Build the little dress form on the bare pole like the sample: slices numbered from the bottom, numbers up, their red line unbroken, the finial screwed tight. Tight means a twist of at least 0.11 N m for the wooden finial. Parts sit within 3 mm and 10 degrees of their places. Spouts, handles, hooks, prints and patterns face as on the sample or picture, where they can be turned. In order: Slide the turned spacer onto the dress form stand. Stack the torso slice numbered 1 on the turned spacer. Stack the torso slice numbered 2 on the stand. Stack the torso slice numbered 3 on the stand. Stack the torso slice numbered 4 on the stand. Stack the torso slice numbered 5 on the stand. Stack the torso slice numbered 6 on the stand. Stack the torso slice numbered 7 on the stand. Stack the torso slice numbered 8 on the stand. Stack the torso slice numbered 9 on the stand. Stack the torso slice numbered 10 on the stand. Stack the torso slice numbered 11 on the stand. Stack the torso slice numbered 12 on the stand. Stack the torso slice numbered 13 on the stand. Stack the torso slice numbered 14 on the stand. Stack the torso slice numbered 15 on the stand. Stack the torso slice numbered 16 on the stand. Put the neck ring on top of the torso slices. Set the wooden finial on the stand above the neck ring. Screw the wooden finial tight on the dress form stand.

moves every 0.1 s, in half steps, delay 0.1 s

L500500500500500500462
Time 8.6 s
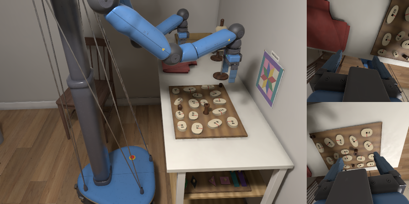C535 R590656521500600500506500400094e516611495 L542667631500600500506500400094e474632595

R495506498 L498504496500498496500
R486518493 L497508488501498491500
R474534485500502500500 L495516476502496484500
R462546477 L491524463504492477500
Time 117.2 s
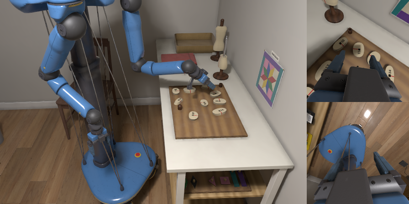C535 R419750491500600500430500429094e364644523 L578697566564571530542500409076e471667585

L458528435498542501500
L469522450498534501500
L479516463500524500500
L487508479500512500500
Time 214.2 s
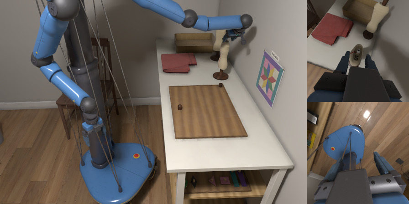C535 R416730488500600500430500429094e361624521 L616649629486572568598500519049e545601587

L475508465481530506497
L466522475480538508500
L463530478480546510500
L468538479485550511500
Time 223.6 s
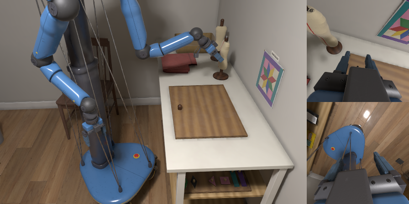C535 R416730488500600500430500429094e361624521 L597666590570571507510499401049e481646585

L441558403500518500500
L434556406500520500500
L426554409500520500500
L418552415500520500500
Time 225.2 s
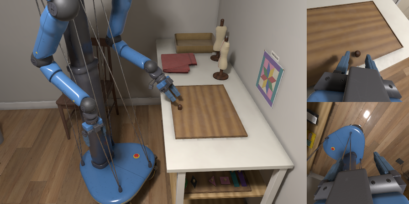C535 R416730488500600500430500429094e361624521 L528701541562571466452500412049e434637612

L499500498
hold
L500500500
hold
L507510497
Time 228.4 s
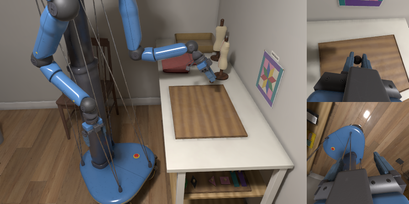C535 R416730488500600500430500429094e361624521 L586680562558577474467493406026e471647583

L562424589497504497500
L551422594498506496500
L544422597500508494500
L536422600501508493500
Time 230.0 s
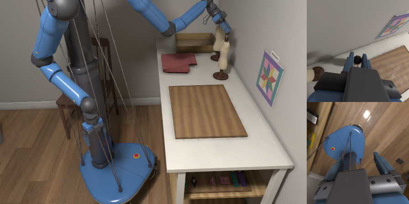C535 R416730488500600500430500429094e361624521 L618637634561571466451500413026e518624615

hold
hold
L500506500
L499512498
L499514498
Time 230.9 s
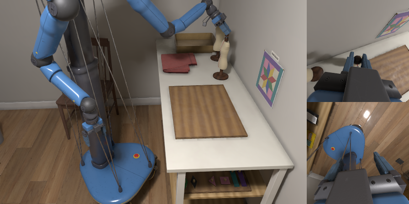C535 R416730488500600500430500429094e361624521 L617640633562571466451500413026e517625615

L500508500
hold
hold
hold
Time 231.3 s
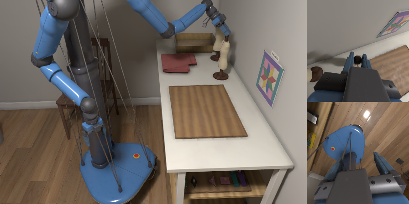C535 R416730488500600500430500429094e361624521 L618642633562571466451500413026e516625614

hold
L500500500498500501510
hold
hold
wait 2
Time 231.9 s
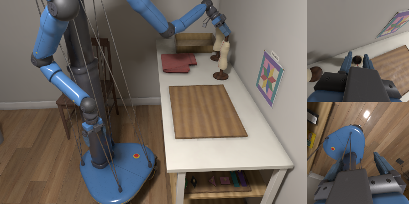C535 R416730488500600500430500429094e361624521 L618642633561571465451499413036e516625615

hold
L500500500502492499500
L501500502502478499500
L501500502502458504500
L502500504503436512500
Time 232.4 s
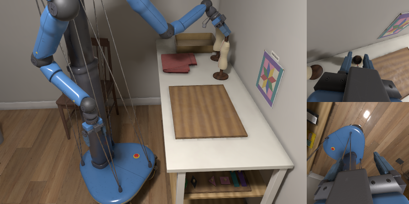C535 R416730488500600500430500429094e361624521 L618642634564571470458500409036e515627613

L500504506502418521500
L499506507499408529500
L499506507493404535500
L496506506485402538500
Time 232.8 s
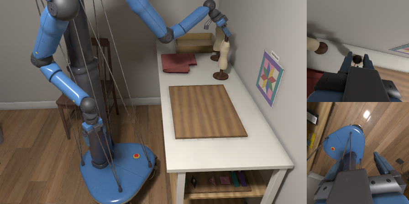C535 R416730488500600500430500429094e361624521 L617643635559581508516499401036e516629604

L493506505478402537500
L493506503471404534500
L491506499464404528500
L492502497462402518500
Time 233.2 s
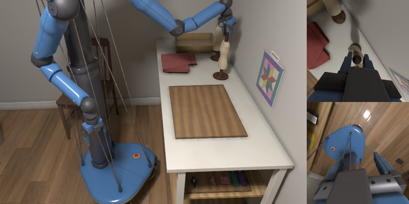C535 R416730488500600500430500429094e361624521 L617644636520595524579499438036e532616602

L494500496467400509500
L496500495471398503500
L498502494480398498500
L499500498490400497500
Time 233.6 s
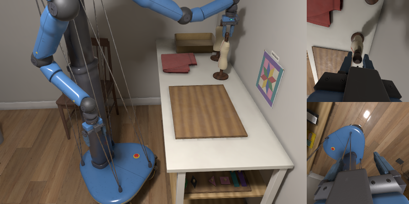C535 R416730488500600500430500429094e361624521 L615645635500600504599500510036e541602608

L499500498497408499500
L502498499500420500500
L500500500500438500500
L500500500500458500500
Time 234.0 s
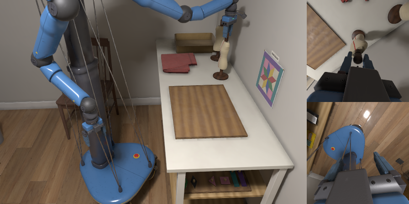C535 R416730488500600500430500429094e361624521 L615645634500600500570501572036e541601609

L500500500500476500500
hold
hold
L500498500502500499486
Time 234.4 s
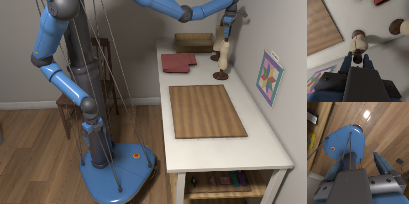C535 R416730488500600500430500429094e361624521 L615645634500600500553501585036e541601609

hold
L499500498500500500500
hold
hold
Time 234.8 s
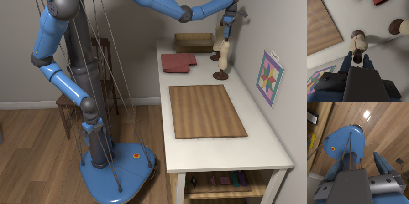C535 R416730488500600500430500429094e361624521 L615645634500600500553500585036e541601609

hold
L498500501500504500500
L498500501500530500500
L498500501500560500500
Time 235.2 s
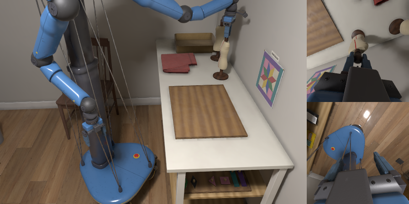C535 R416730488500600500430500429094e361624521 L615645634500600500554500584026e541601609

L500500500500584500500
L500500500500600500500
L500500500500608500500
L500500500500610500500
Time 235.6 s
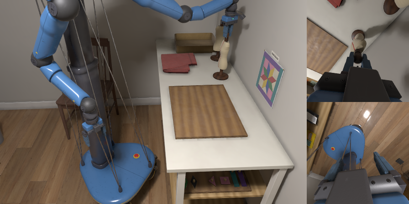C535 R416730488500600500430500429094e361624521 L615645634500600500592500539026e541601609

L500500500500610500500
L500500500500608500500
L500500500500608500500
L500500500500608500500
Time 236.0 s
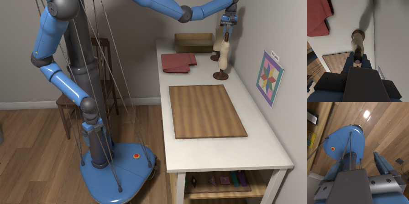C535 R416730488500600500430500429094e361624521 L615645634500600500591500458026e541601609

L500500500500608500500
L500500500500610500500
L500500500500610500500
L500500500500608500500
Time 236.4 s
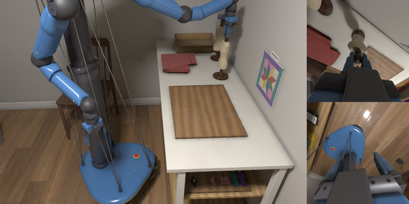C535 R416730488500600500430500429094e361624521 L615645634500600500530500405026e541601609

L500500500500608500500
L502500499500610500500
L502500499500610500500
L499500498500608500500
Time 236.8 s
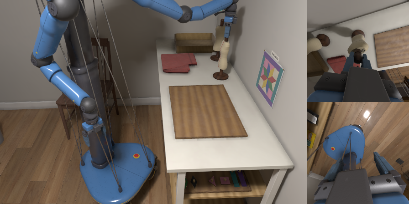C535 R416730488500600500430500429094e361624521 L615645635500600500450500414026e541601609

L499500498500608500500
L502500499500610500500
L499500498500610500500
L499500498500608500500
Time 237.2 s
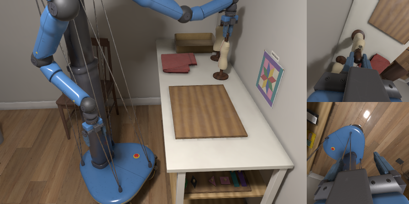C535 R416730488500600500430500429094e361624521 L615645635500600500402500479026e541601609

L499500498500608500500
L500500500500606500500
L500500500500594500500
L499500498500574500510
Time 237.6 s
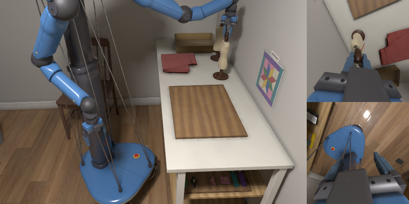C535 R416730488500600500430500429094e361624521 L615645635500600500418500558026e541601609

L499500498500542500500
hold
hold
hold
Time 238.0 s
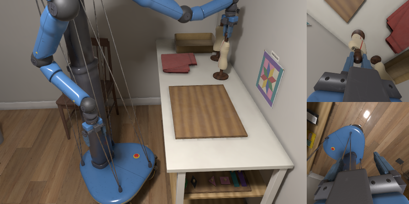C535 R416730488500600500430500429094e361624521 L615645635500600500443500582026e541601609

hold
L500498500500494500500
L500498500500470500500
L500500500500442500500
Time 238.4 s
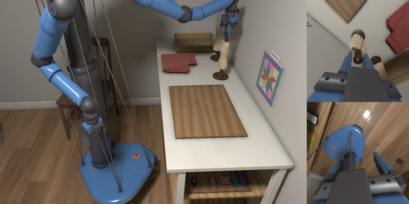C535 R416730488500600500430500429094e361624521 L615645634500600500442500581036e541601609

L500500500500416500500
L500500500500398500500
L500498500500392500500
L498498501500392500500
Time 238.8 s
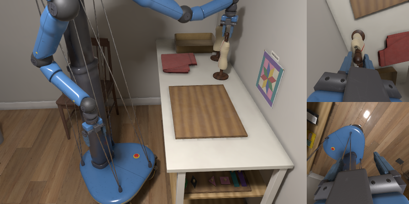C535 R416730488500600500430500429094e361624521 L615645634500600500406500534036e541601609

L498500501500392500500
L500500500500392500500
L500500500500392500500
L500498500500390500500
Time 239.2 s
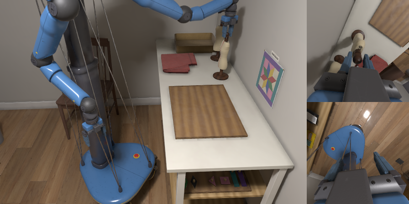C535 R416730488500600500430500429094e361624521 L615645634500600500411500454036e541601609

L500500500500390500500
L500500500500392500500
L500500500500392500500
L500498500500392500500
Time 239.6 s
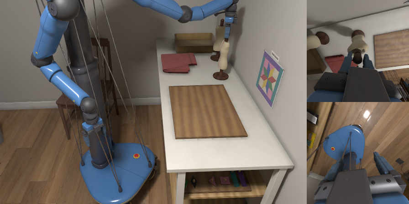C535 R416730488500600500430500429094e361624521 L615646634500600500475500403036e541601609

L500498500500392500500
L500500500500390500500
L500500500500390500500
L500498500500392500500
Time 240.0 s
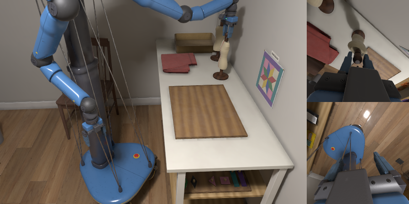C535 R416730488500600500430500429094e361624521 L615645635500600500555500416036e541601609

L499498498499392498500
L497500499499392498500
L498500501500392500500
L500500500498390501500
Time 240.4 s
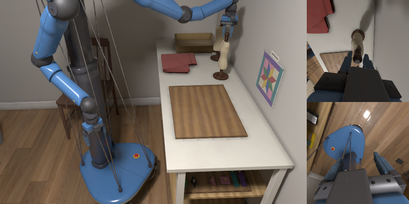C535 R416730488500600500430500429094e361624521 L615645634500600500599500484036e541601609

L500500500500390500500
L500500500500394500500
L500500500500408500500
L500498500500426500500
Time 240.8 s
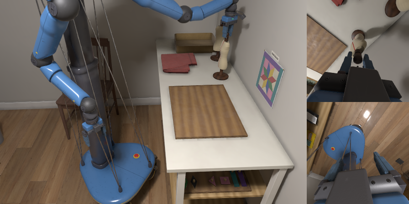C535 R416730488500600500430500429094e361624521 L615645634500600500579500562036e541601609

L500498500500458500500
hold
hold
L500500500500500500486
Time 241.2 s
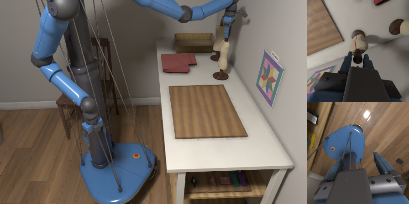C535 R416730488500600500430500429094e361624521 L615645634500600500553500585036e541601609

hold
hold
hold
hold
hold
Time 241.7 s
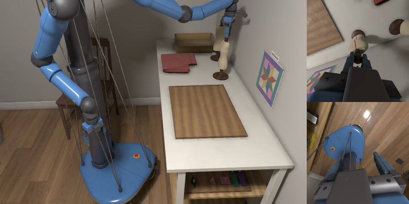C535 R416730488500600500430500429094e361624521 L615645635500600500552500585026e541601609

L500498500500506500500
L500498500500530500500
L500498500500560500500
L500498500500584500500
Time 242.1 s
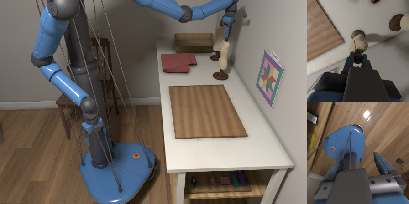C535 R416730488500600500430500429094e361624521 L615645635500600500566500575026e541601609

L500498500500600500500
L500498500500608500500
L500498500500610500500
L500498500500608500500
